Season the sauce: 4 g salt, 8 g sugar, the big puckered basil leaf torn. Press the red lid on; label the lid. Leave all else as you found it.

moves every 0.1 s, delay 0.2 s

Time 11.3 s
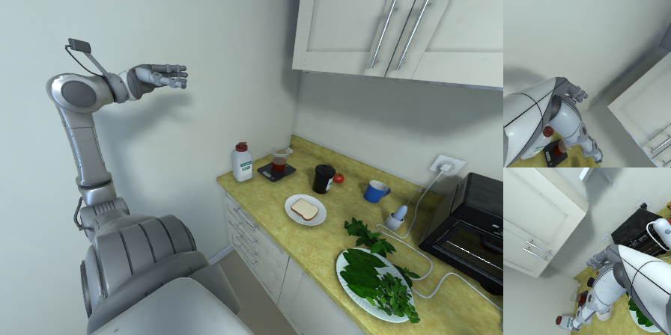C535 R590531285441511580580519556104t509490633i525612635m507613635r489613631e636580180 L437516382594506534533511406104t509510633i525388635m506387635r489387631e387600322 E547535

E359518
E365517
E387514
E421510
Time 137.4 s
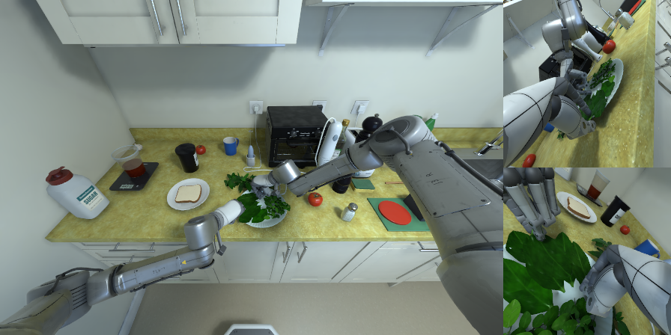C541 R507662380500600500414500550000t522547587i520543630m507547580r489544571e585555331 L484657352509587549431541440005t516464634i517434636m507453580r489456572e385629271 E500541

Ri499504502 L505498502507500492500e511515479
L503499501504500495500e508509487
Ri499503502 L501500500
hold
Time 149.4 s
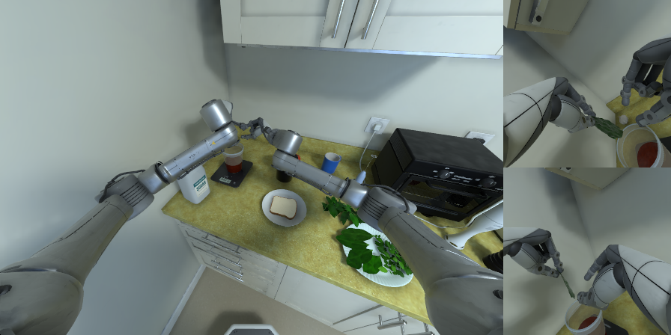C541 R490596418416547528512466593014t515529634i517572635m507547580r489544572e589599316 L471587422486585551489550414000t517457635i524446636m507452568r488453560e413592323 E500541

R499501499500501501500 L500499499500499499500t502485495
R497508503498503504500 L500500502499497497500t502485495
R494518507496505507500 L500502506497494495500t502485495
R490527511494507510500 L500503509495490493500t502485495
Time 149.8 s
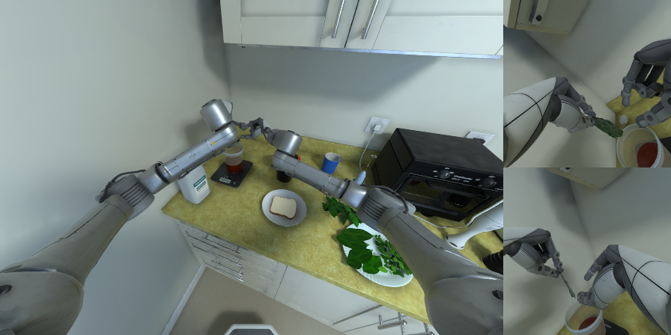C541 R490597419416546529514467593014t515529634i517572635m507547580r489544572e587601316 L471587423486585550491549413000t517457635i524446636m507452568r488453560e413593323 E500541

R485530514494508510500 L501504510495489492500t502485495
R477525514496506507500 L501503509496490493500t502483494i497517493
R473516513 L500502506497492495500t502485495i497515494
R476508510500501501500 L499499502498495497500t502484494i498516493
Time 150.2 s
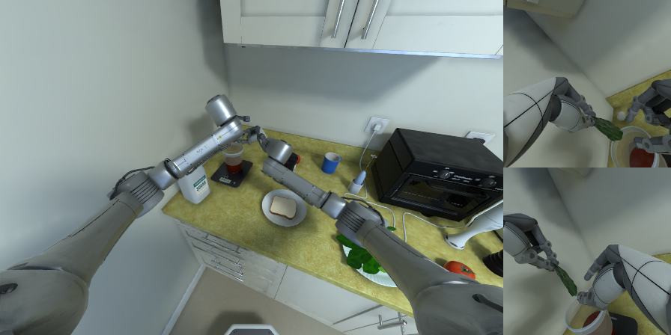C542 R484608424413538533526477594014t515529634i517572635m507547580r489544572e570612313 L471589427489590542508543410000t517457635i523446636m507452568r488453560e421591325 E500541

R482504506 L500499500t502484494
R487503505 Lt502483494
R488502504 L501499498t502483494i493510495
R493501502 Lt502483495
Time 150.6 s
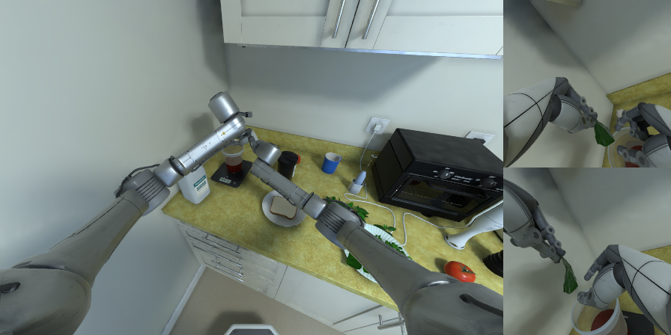C541 R476611428413537533527478594014t515529634i517572635m507547580r489544572e559613314 L471589428490591540513541410000t517459635i527451634m507452568r488453560e424591326 E500541

Lt502483494i496512494
Lt502483494i502516493
Lt502483494
Lt502484494
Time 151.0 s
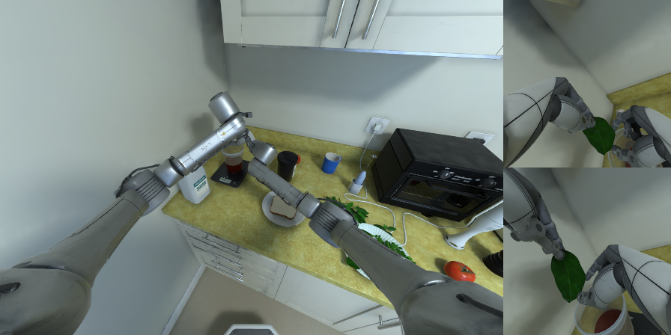C541 R474612429413537534527477594014t515529634i517572635m507547580r489544572e556612314 L471589428490591540513541410000t517458635i521446635m507452568r488453560e424591326 E500541

Lt502484495i495513494
Lt502484495
L499498498t502484495
Lt501485494
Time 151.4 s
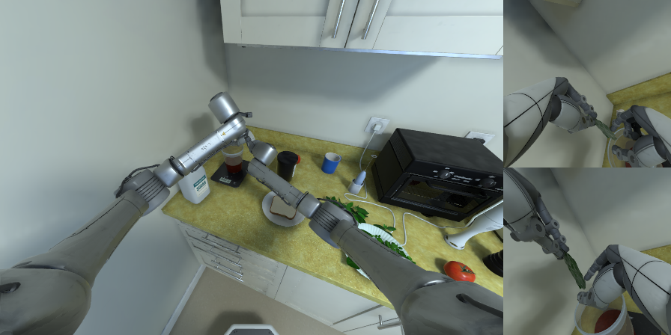C541 R474612429413537534527477594014t515529634i517572635m507547580r489544572e556612314 L471589428490591540513541410000t517457635i527448635m507452568r488453560e423591326 E500541

Lt501485495
Lt501485495
L501499499t502485495
Lt502485495
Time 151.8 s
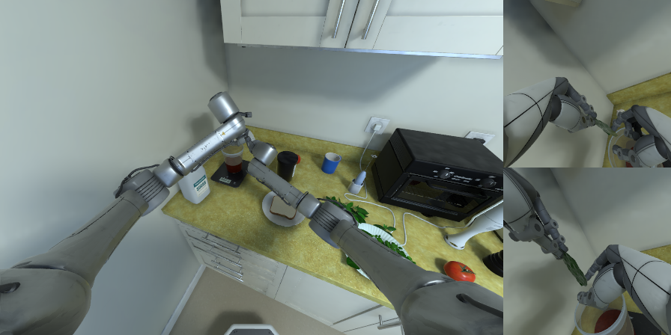C541 R474612429413537534527477594014t515529634i517572635m507547580r489544572e556612314 L471589427490591540513541410000t517457635i527448635m507452568r488453560e423591326 E500541

Lt501485495
Lt501485495
Lt501485495
Lt501485495
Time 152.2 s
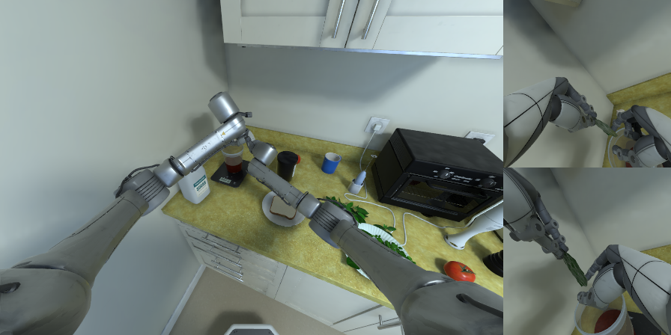C541 R474612429413537534527477594014t515529634i517572635m507547580r489544572e556612314 L471589427490591540513541410000t517457635i527448635m507452568r488453560e423591326 E500541

Lt501485495
Lt501485495
Lt501485495
Lt501485495
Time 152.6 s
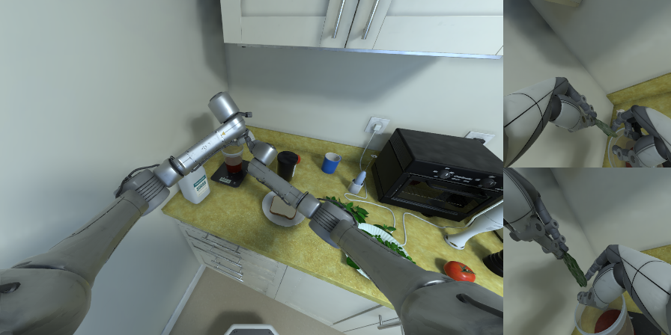C541 R474612429413537534527477594014t515529634i517572635m507547580r489544572e556612314 L471589427490591540513541410000t517457635i527448635m507452568r488453560e423591326 E500541

Rt501503500i500499500 L501499497t501486495i494513495
R500497499t501505500i500497500 L505500495t501487495i494512495
R500496499t501505500i500497500 L508501494t501488496
Rt501504500i500496500 L506501495t502487496
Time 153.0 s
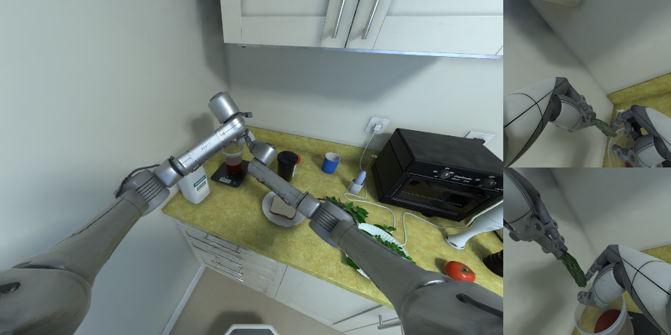C541 R474612429413537534527477594012t515531634i517571635m507547580r489544572e556612314 L472589427490591540513541410000t517458635i520446635m507452568r488453560e424591326 E500541

R501498498t501504500i500496500 Lt502486495
Ri500496500 Lt502486495i502512495
Rt500503500i500496500 Lt502486496
Rt500503500i500496500 Lt502486496
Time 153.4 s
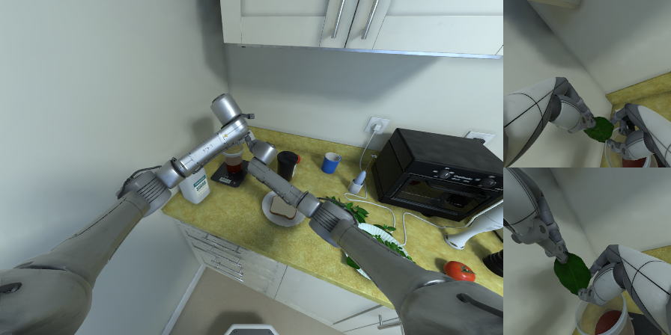C541 R474611429413537534527477594004t516536634i517566635m507547580r489544572e556612314 L473590426490591540513541410000t517459635i519447635m507452568r488453560e424592326 E500541

Rt500503500i500496500 Lt501486496i500512495
Rt501504500i501496500 Lt502487496
Ri501496500 Lt502487496
Rt501504500i501496500 Lt502486496
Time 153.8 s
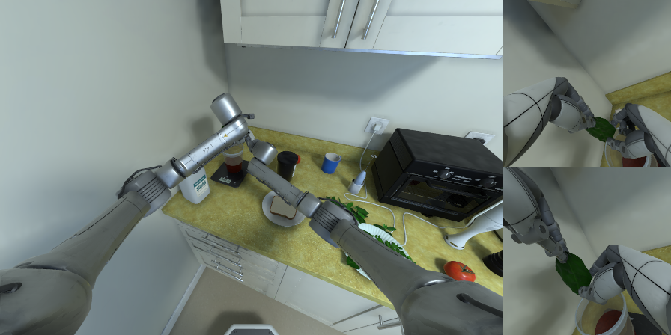C541 R474611429413537534527477594000t517540634i517562635m507547580r489544572e557612314 L473590426490591540513541410000t517459635i518446635m507452568r488453560e424592326 E500541

Ri500496500 Lt502486496
Rt500503500i500496500 L501496498t502486496
R501500499t500504500i500495499 L501493497t502486496
Rt501505500i501494499 L501491497t502486496
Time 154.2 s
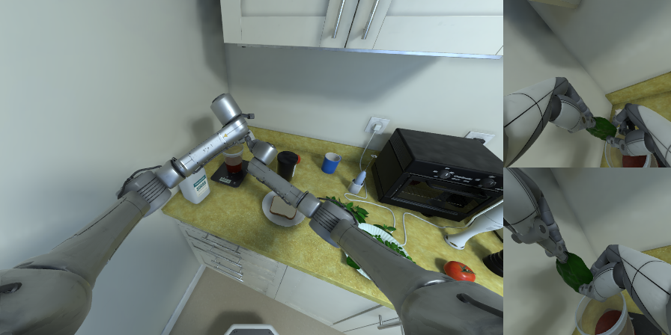C541 R474611429413537534527477594000t517542634i518558636m507547580r489544572e557612314 L473590426490591540513541410000t517459636i518446635m507452568r488453560e424592326 E500541

Rt501506500 L501491497t502486496
R500500498t501507499 L501491497t502486496
Rt501509497i501491497r500500499 L501490497t502487496
R500501499t502516494i503482494m500500497r500500497 L501490497t502487496
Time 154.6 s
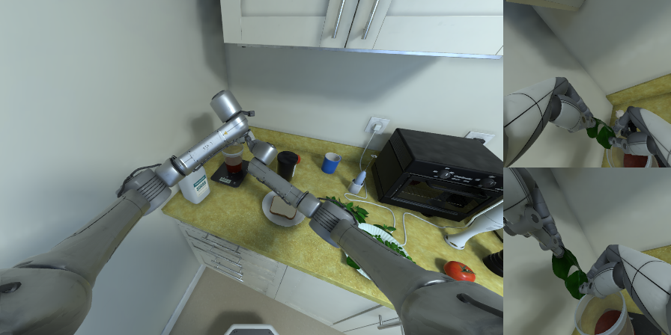C541 R474611430413537534527477594000t517544636i518558636m507547580r489544572e556612314 L473587425490591540513541410000t517459636i518446635m507452568r488453560e425591326 E500541

Rt503523490i505475490 L501491497t502487496
Rt503524491m500500496r500500497 Lt502486496
Rt503524490m500500497r500500497 Lt502486496
Rt503524490i504477490m500500497r500500497 Lt502486495
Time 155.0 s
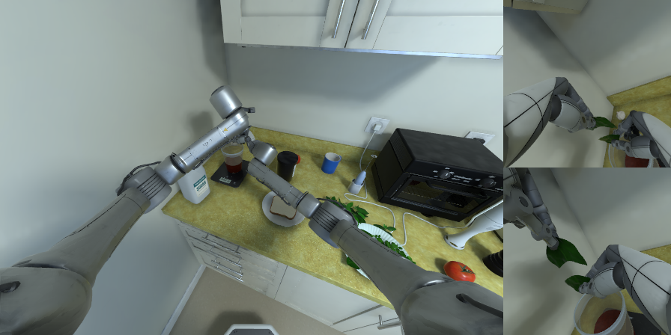C541 R474612430413537534527477594000t517543635i518557636m507547577r489544569e556612314 L474584425490591540513541410000t517459636i518446635m507452568r488453560e425589327 E500541

Rt503524490m500500497r500500497 Lt501487495
Rt503524490m500500497r500501497 Lt501487496
Rt503524491m500500497r500501497 Lt502486496
Rt503524491m500500497r500501497 Lt502486496
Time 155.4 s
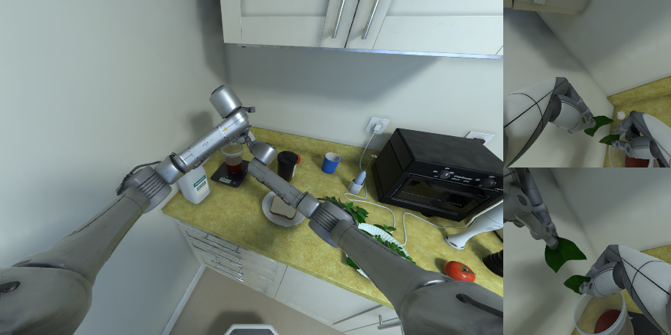C541 R474612430413537534527477594000t517544635i519557636m507547573r489544565e556612314 L474584425490591540513541410000t517460635i518446635m507452568r488453560e425589327 E500541

Rt503523491m500500497r500501497 Lt502486496
Rt502523491m500501497 Lt502486496
R500499498498500499500t502523491r500501499 Lt502486496
R501501498495500498500t502523491m500501499r500501499 Lt502486496
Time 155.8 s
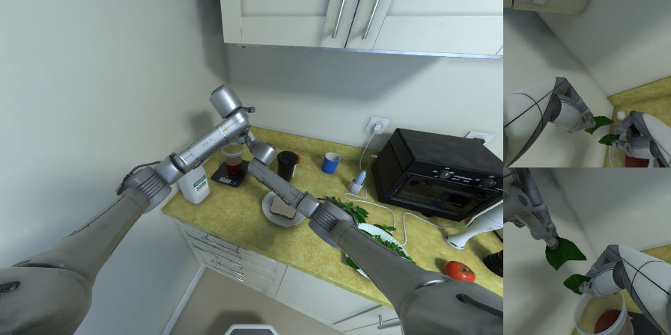C541 R474612430413537534527477594000t517545635i519558636m507547569r489545561e556612314 L474584425490591540513541410000t517459636i518446635m507452568r488453560e425589327 E500541

R502503499493500496500t502523491m500501499e512481513 Lt502486496
R502504499491500495500t502523491 Lt502486496
R502503499490500495500t502523491 Lt502486496
R502503498491499496500t502523491 Lt501486496
